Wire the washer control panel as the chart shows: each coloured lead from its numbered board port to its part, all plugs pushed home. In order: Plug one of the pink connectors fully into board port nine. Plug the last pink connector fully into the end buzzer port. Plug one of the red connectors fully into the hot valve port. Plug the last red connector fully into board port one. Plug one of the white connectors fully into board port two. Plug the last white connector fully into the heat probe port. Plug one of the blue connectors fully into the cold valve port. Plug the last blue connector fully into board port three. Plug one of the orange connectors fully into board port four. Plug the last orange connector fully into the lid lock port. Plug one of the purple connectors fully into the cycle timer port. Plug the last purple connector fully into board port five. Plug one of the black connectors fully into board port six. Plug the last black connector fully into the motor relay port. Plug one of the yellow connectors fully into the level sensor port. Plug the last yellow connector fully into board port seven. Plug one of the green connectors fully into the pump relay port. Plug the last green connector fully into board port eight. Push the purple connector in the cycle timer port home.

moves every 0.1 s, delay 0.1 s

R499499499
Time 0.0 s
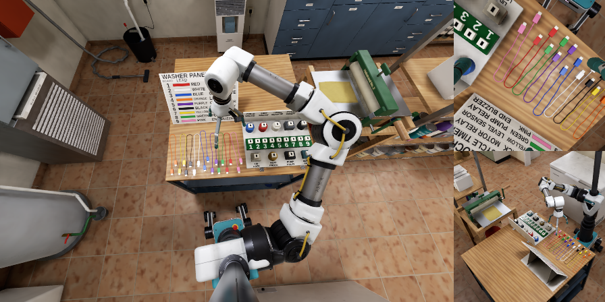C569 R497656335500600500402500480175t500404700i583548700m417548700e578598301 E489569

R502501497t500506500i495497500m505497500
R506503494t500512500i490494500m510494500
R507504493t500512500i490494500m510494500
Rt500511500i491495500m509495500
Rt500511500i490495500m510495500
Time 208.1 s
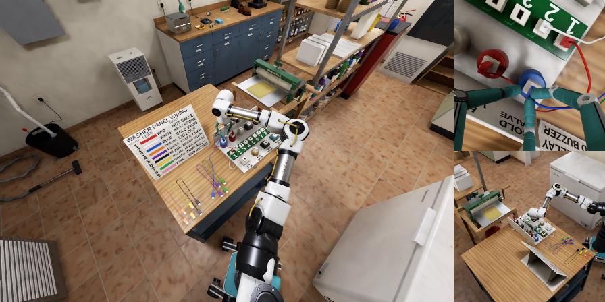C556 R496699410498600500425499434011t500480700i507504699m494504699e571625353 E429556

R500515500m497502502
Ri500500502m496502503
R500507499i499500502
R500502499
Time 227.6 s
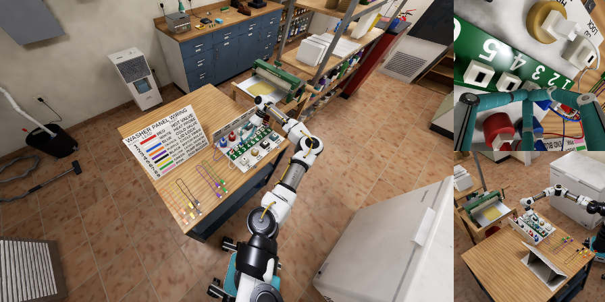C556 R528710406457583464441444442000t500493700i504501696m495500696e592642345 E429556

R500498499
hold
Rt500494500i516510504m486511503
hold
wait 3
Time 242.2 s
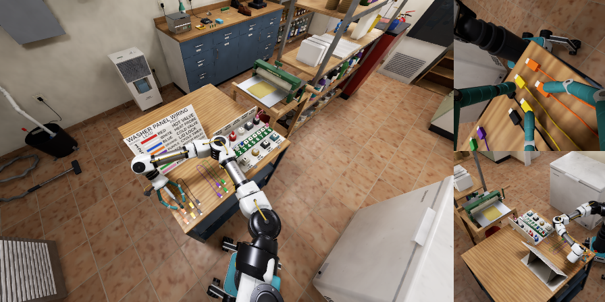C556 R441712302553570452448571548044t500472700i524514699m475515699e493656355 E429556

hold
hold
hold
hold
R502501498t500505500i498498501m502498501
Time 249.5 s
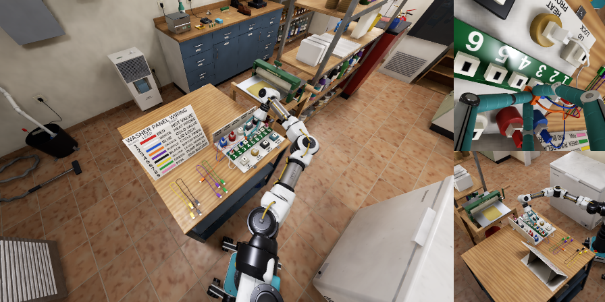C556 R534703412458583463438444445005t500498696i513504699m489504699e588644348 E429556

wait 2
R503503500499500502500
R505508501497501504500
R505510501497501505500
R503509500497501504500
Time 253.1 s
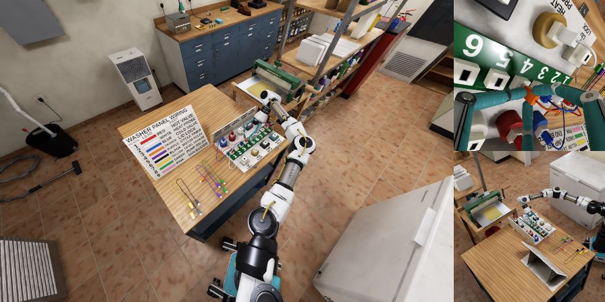C556 R534708412452578459442437448011t500489700i513503699m489503699e587647349 E429556

Ri475491490
Ri476493491m524493490
Ri476494491
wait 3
R501502499
R502502500
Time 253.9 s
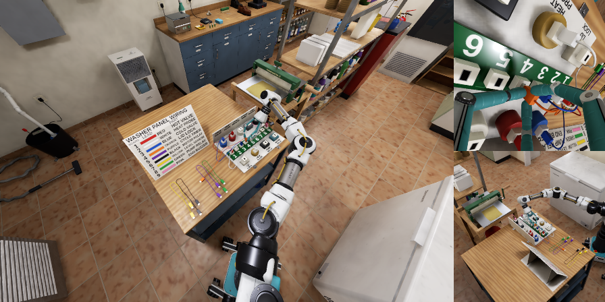C556 R534707412452578459442437448011t500488700i512502698m489502698e587647350 E429556

R502504500
R501505499
R500507499
R500507498
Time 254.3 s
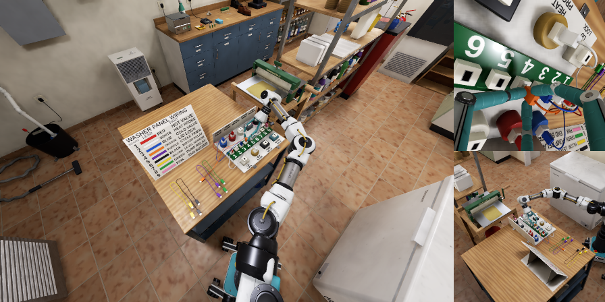C556 R535708412452578459442437448011t500488700i512502698m489502698e586647350 E429556

R500507499i476492491
Rm525490490
Ri477490490m525489489
hold
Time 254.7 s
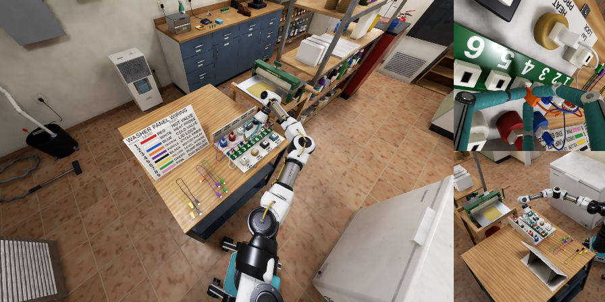C556 R535708413452578459442437448011t500488700i511504698m489504698e586647351 E429556

R501503499
R501500499
hold
hold
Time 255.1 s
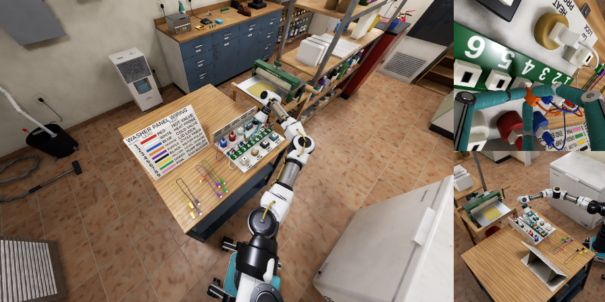C556 R535708413452578459442437448011t500488700i512503697m489503698e586647351 E429556

hold
hold
R501502499
R501504499
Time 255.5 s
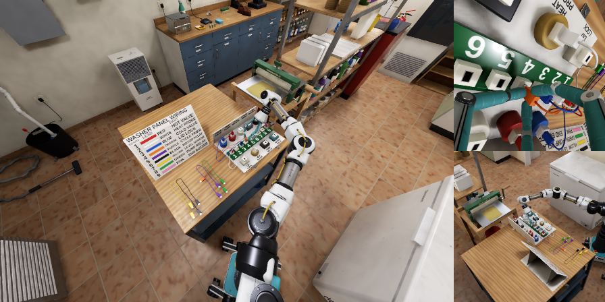C556 R535708413452578459442437448011t500488700i512502697m489502697e586647350 E429556

R501506498
R500507498
R500508498
R500508499
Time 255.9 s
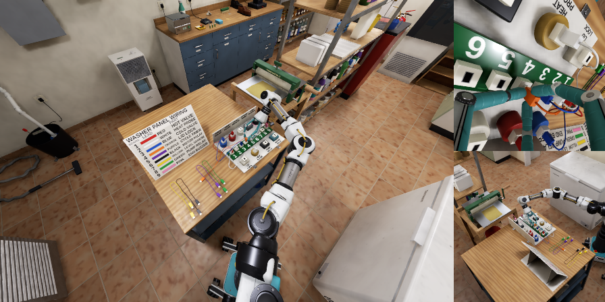C556 R535708413452578459442437448011t500488700i512503697m489503697e586647351 E429556

hold
hold
hold
R501497497
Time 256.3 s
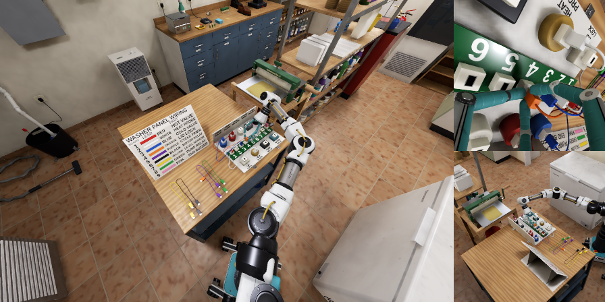C556 R535710412452578459441437449010t500488700i512500697m489499697e586647350 E429556

R501495498
R501494498
R501495498
hold
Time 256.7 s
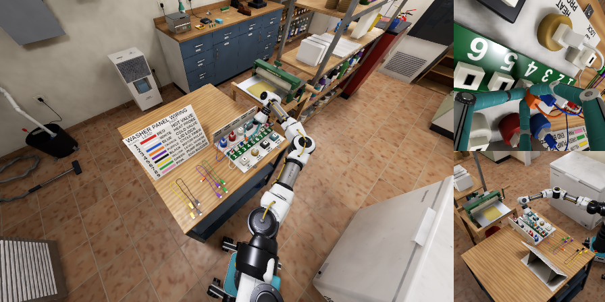C556 R535710412452578459441437448010t500488700i512500697m489498697e587647349 E429556

hold
hold
hold
R501497499
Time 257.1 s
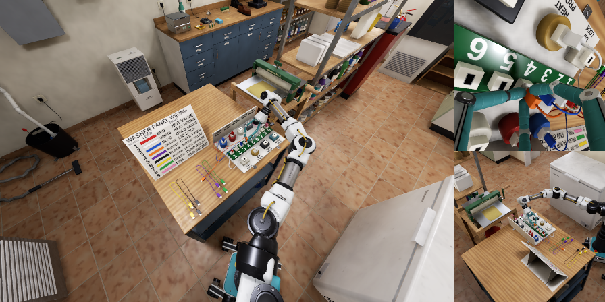C556 R535709412453578459441438448011t500488700i512500697m489497697e587647349 E429556

R499496498502498498500
R497495497505496496500
R495496495507494494500
R495496495508494494500
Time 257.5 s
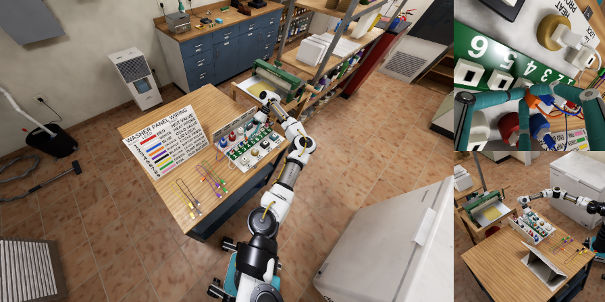C556 R535709412455580461441440445011t500488700i512500697m489497697e587646349 E429556

R496497495506495496500
hold
R499498498502499499500
hold
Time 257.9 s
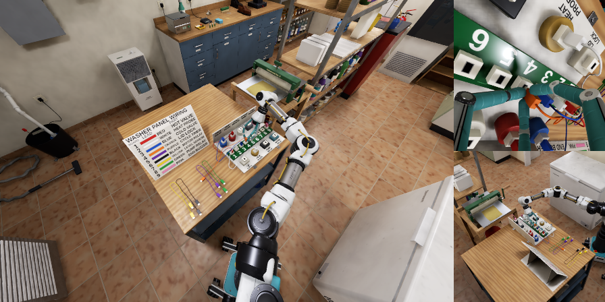C556 R534708411461585464441447439011t500488700i512500697m489497697e589645348 E429556

hold
hold
R500500498500499501500
R500501497500498501500
R500501497
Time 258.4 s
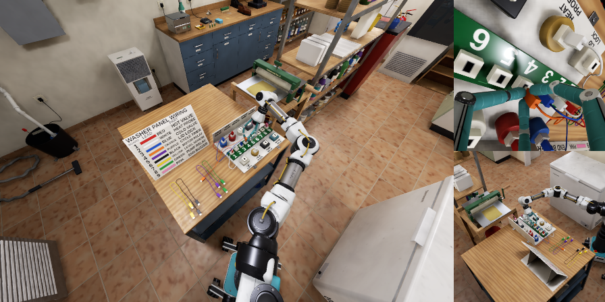C556 R534708411461585464441447439011t500488700i512500697m489497697e589645347 E429556

R501501498
R501501498
R501502498
hold
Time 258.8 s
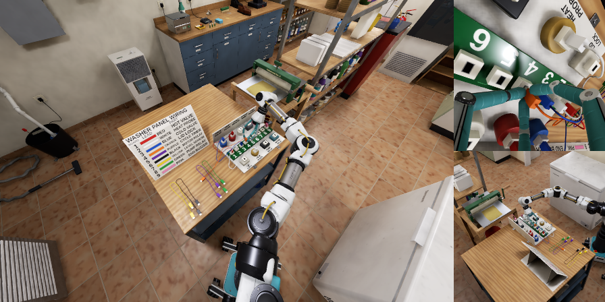C556 R534709411461585463443447438011t500488700i512500697m489497697e589645348 E429556

R500501498
R500501499
hold
hold
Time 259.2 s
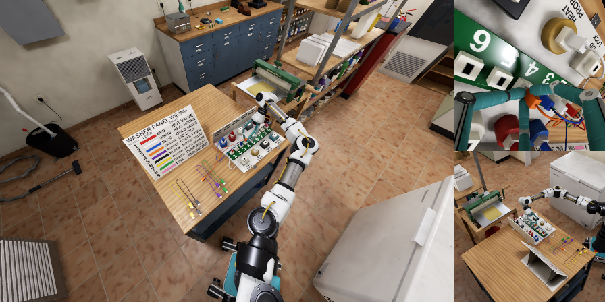C556 R534710411461585463443447438011t500488700i512500697m489497697e589645348 E429556

hold
hold
R501501499
R501503499
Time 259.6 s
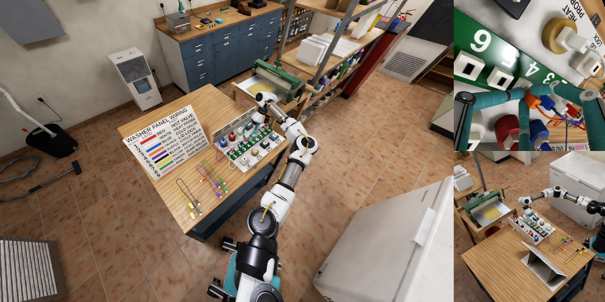C556 R534710411461585463443447438011t500488700i512500697m489497697e588645348 E429556

R501505498
R500507498
R500507498
hold
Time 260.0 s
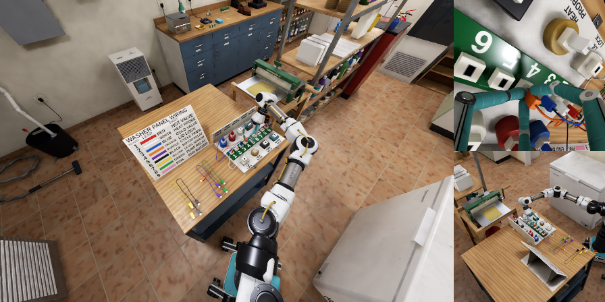C556 R534711412461584463443447438010t500489700i512500697m489497696e588645348 E429556

hold
R499505498t500499501
Rt500498501
R499502498t500497502
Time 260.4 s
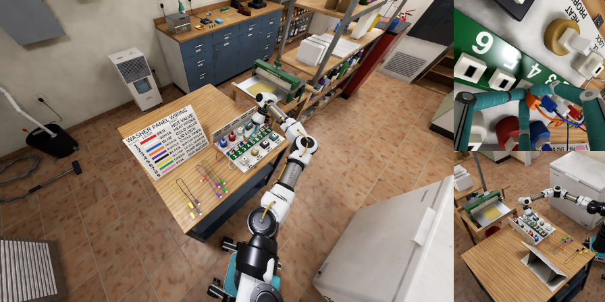C556 R534711412461584464443447438010t500490700i512500697m489497696e588645349 E429556

R499500498t500496502
Rt500495502
hold
R500501498
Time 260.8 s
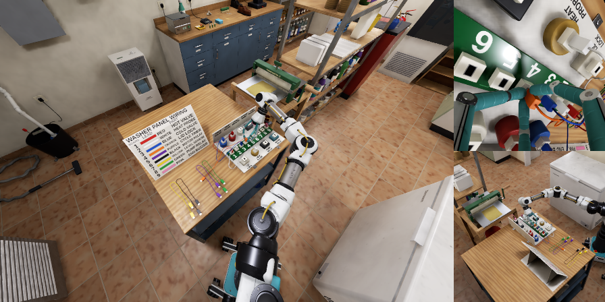C556 R534710412461585463443447438010t500488700i512500697m489497697e588645349 E429556

hold
R500501498
hold
Rt500486499i512507500m488507499
Rt500489498i513507499m490506497
Rt500490497i512507498m490506497
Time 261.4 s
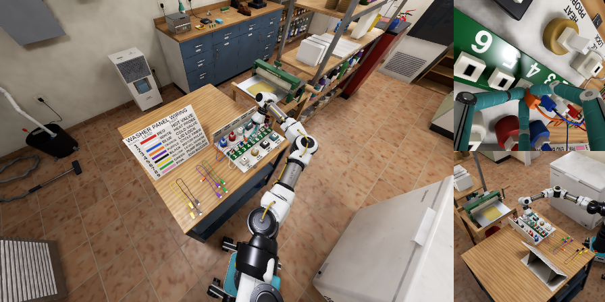C556 R534710412461585463443447438012t500487700i513501697m489498696e588645349 E429556

Rt500483501i506503500m490505500
Rt500491502i498501502m497503503
Rt500490505i495499502m500502503
Rt500497505m504500502
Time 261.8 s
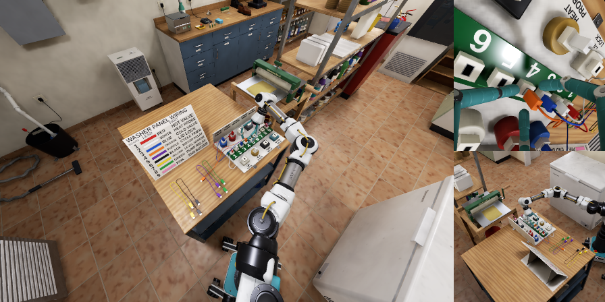C556 R534711411461584463443446438036t500477697i524507696m475506695e588645348 E429556

Rt500500504
Rt500500504
Rt500498502
Rt500496500
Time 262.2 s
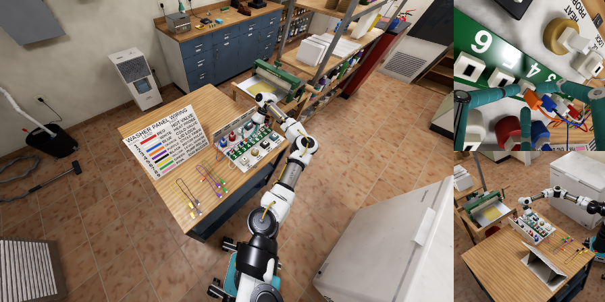C556 R534711412461585463443447438029t500479702i520506697m479506697e588645348 E429556

Rt500494497
Rt500492496
Rt500492496
Rt500502500i499505502m500506502
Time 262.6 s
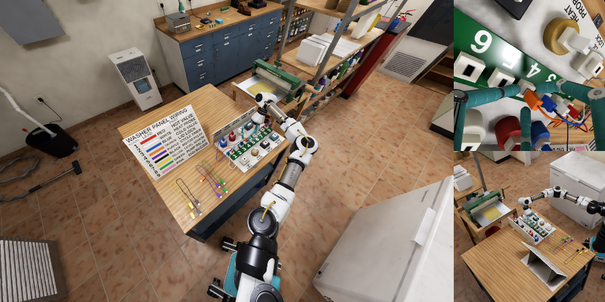C556 R534711411461585463443447438030t500478699i519506697m479506697e588645348 E429556

R502495499503500497500t500500502i498504502m502505502
R502491499506500494500
R500487497510500490500t500501501m503500501
R500484496513502486500t500503499i496498499m504498499
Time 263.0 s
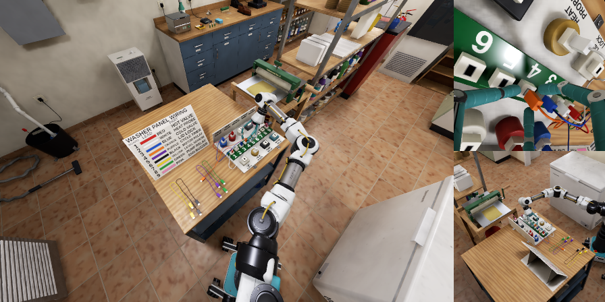C556 R534710411463586465442449437030t500479699i518510699m481511699e589645347 E429556

R497482494517504480500t500509498i489494497m510494497
R495481493521506475500t500500501i500500501m500500501
R493482493522507475500t500497501
R494484493519506479500i505504502
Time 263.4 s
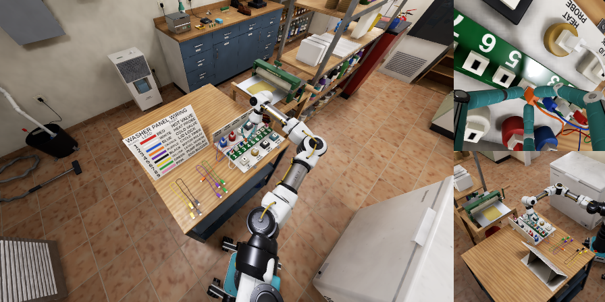C556 R535707411480596481432473432018t500485698i513507698m486507698e594639343 E429556

R496490495513504487500i502502500m499501500
R498494497e498500502
Re498504503
hold
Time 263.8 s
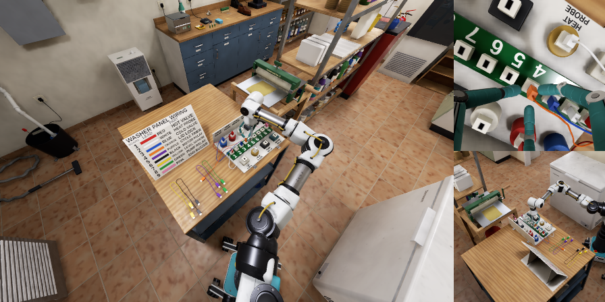C556 R534703411498600499425498433027t500480699i517510700m483510700e596634341 E429556

hold
hold
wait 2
R501500499
hold
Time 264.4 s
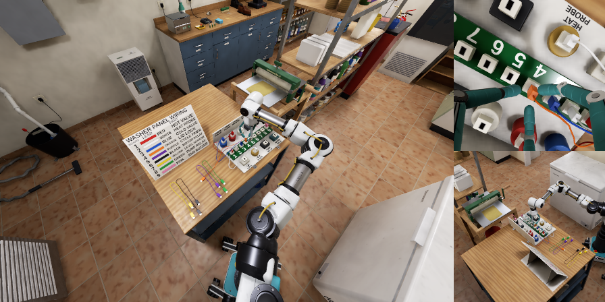C556 R534703411498600499425498433027t500480699i517510699m483510699e596635341 E429556

hold
hold
R501498498
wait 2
Ri496497501m504498501
hold
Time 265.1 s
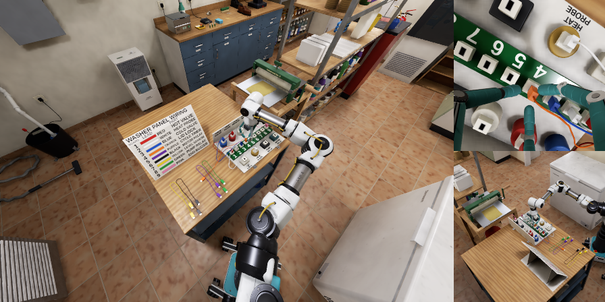C556 R535703411498600499425498433027t500480699i517510699m483510699e596635340 E429556

Ri496497501m505497501
Ri494497499m506497499
Ri494497499m506497499
hold
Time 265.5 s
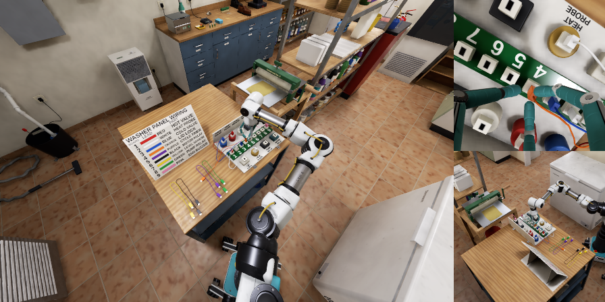C556 R534703411498600499425498433017t500480699i511506700m490506700e596635340 E429556

hold
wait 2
R500500498
R499501497
R499503497
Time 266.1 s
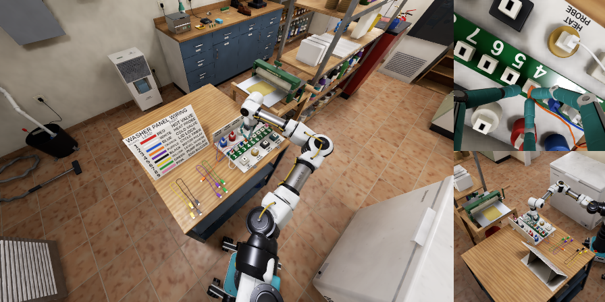C556 R534703411498600499425498433012t500480699i508505699m492505699e596635340 E429556

R499504498
R501507499
R502511500
R503514501m499502502
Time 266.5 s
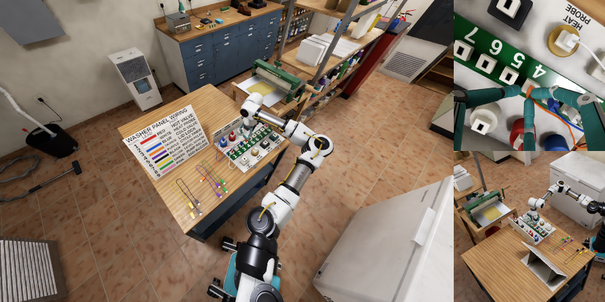C556 R534704411498600500425498433012t500480699i508504699m493503699e596635341 E429556

R502516501i500501502m499503502
R502515501m499503502
R502513499499500499500i500501502m499503502
R501508499i501501502
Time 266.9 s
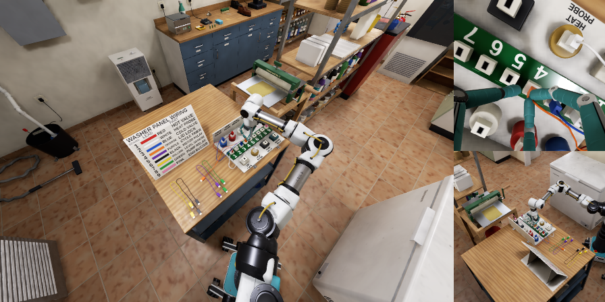C556 R535706413498600500425498433010t500480699i505504698m494503698e596635342 E429556

R500503499
R500502499
hold
R501502498i505501502m498501502
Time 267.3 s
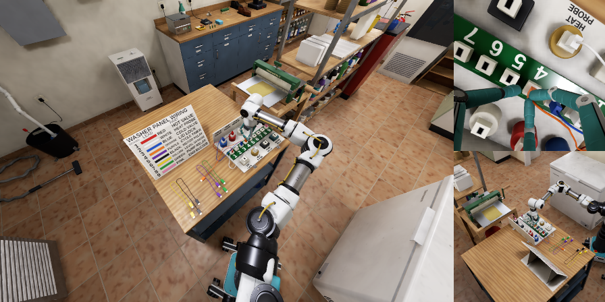C556 R535706413498600499425498433010t500480699i505504698m494504699e596635342 E429556

Ri507501502m497500502
Ri510502503m496500502
Ri510502503m495500502
Rm494500502
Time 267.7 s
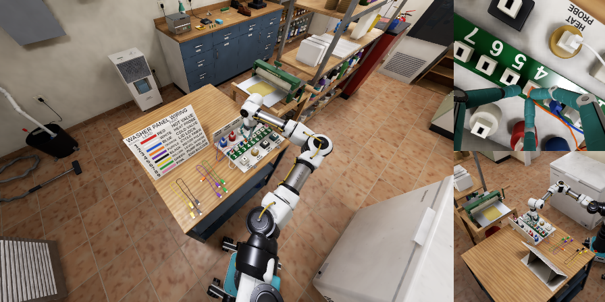C556 R535706412498600499425498433011t500480699i507504699m494504699e596635342 E429556

R501498499i511508500m487507500
R501488499t500494500i514511499m480512500
R497473496500502500500t500492500m476514500
R491456489499505501500i506504500m488508500
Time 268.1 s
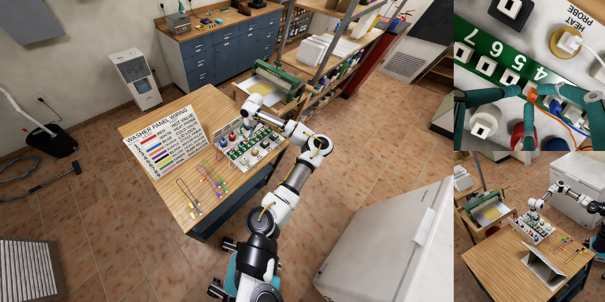C556 R535705412499600499425498433029t500479699i519511700m483510699e596635341 E429556

R482447480498512502500m500501500
R473445472496521503500m505497500
R467455467493530504500e490487504
R466471467490537505500e491485502
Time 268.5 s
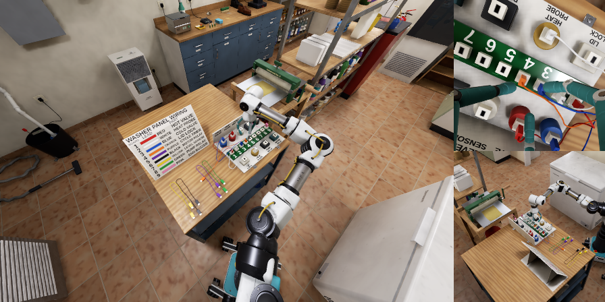C556 R530691407497600498419496442046t500472699i525515700m473516699e595633341 E429556

R467486468488541505500
R469496471487544504500
R470500472486544503500
R472502472485544502500
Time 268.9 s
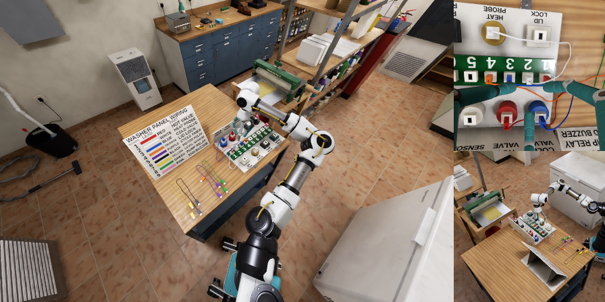C556 R519684397489599489403488481044t500472699i525515700m475514699e593628341 E429556

R472503472484543501500
R472503472483543500500
R472504472482543499500e496497503
R471504472481542498500e496502505
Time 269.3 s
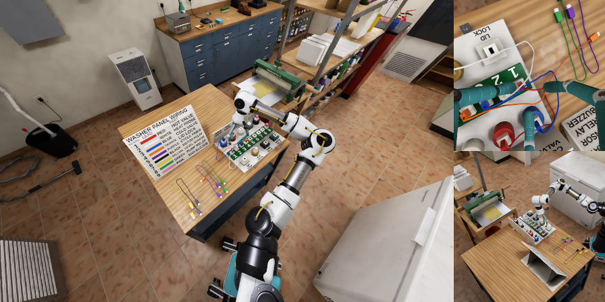C556 R511685389482597481404487524044t500472699i525515700m475514699e592625340 E429556

R472504472480542496500e495502505
R472504473479541495500
R472504473478540494500
R471503472478539493500
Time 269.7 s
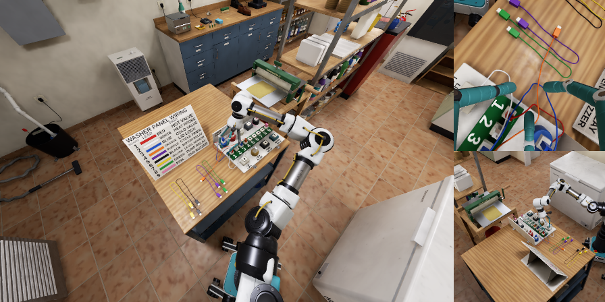C556 R500687379473592471429502570044t500472699i525515700m475514699e591625341 E429556

R472503472477539492500
R471503472476538490500
R471504473475538489500
R471504473474537488500
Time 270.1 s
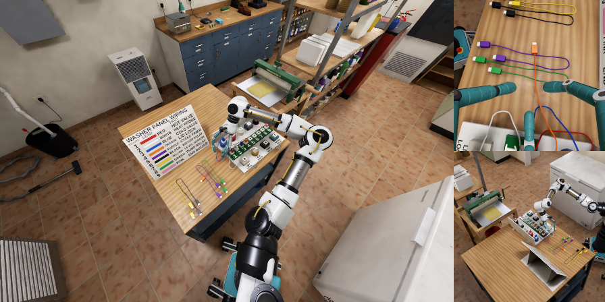C556 R490688369467586462465527590044t500472699i525515700m475514699e589622342 E429556

R472505473474536487500
R472504473474535486500
R471508472474533486500e486502510
R471514472474531485500e486509513
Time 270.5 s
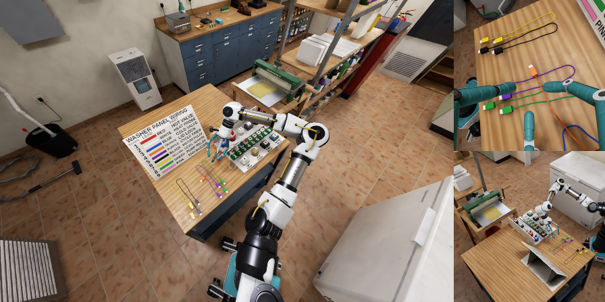C556 R481689361462579453507554584044t500472699i525515700m475514699e585619343 E429556

R473526474477526487500e489521516
R477538478483519490500e488524517
R482547481489511494500
R486551485
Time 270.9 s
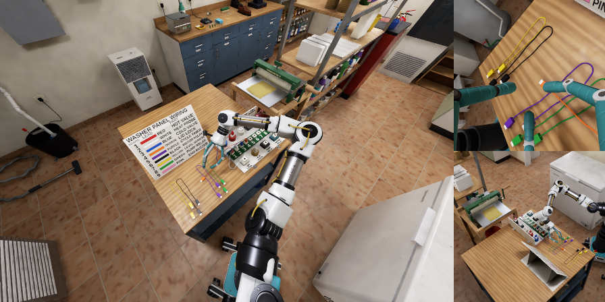C556 R472696352458572445539569561044t500472699i525515700m475514699e581623347 E429556

R490549488
R492543491
R495532493
hold
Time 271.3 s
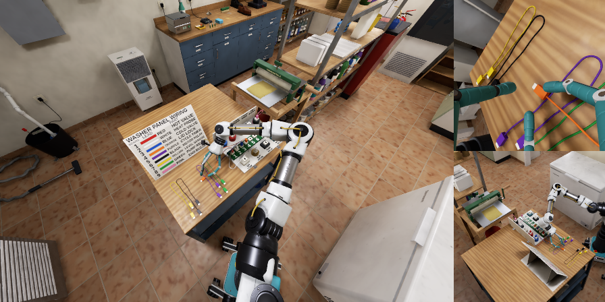C556 R468711348457570443543571556044t500472699i525515700m475514699e577628351 E429556

R499508497
hold
hold
hold
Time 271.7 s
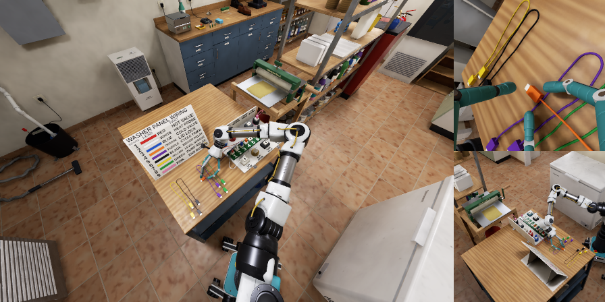C556 R467716347457570444543571556044t500472699i525515700m475514699e576630352 E429556

hold
hold
R500498499
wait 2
R500500498500501500500t500504500i496497500m504498500
R499503497500502500500
R499507495500503500500t500504500i496497500
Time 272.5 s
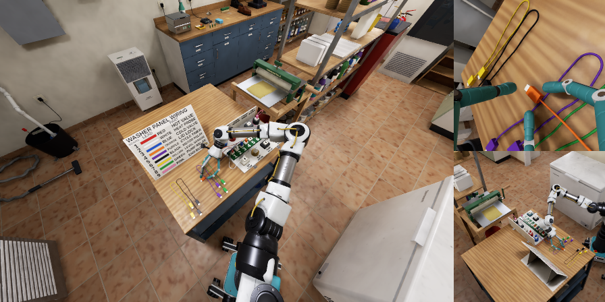C556 R467717347457571444543571556040t500474699i523513700m477513699e576630352 E429556

R498509494t500504500i496497500m504498500
R499510495501502500500t500504500i496497500
R499509497t500504500i495498500m503498500
R500507498t500504500i495498500m503498500
